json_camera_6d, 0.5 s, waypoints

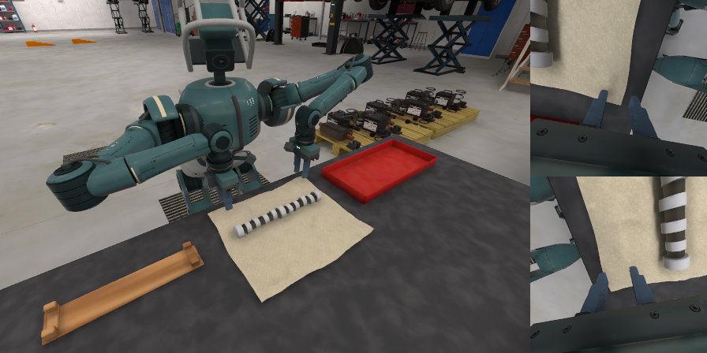R -117 74 717, 0 81 58, 53 49 -69, 34. L 130 -17 882, -2 82 57, -54 -49 68, 34. Base. Camera 525, 1 -82 -57
{"right": {"position": [-0.117, 0.074, 0.717], "rotation": [0.847, -0.311, 0.431, 0.531, 0.489, -0.692], "gripper": 0.034}, "left": {"position": [0.130, -0.017, 0.882], "rotation": [-0.839, 0.299, -0.454, -0.543, -0.486, 0.684], "gripper": 0.034}, "base": [0.000, 0.000, 0.000]}

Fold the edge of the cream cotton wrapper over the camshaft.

{"right": {"position": [-0.156, 0.093, 0.733], "rotation": [0.847, -0.309, 0.433, 0.531, 0.495, -0.688], "gripper": 0.034}, "left": {"position": [0.129, -0.013, 0.888], "rotation": [-0.840, 0.300, -0.453, -0.543, -0.485, 0.685], "gripper": 0.034}, "base": [0.000, 0.000, 0.000]}
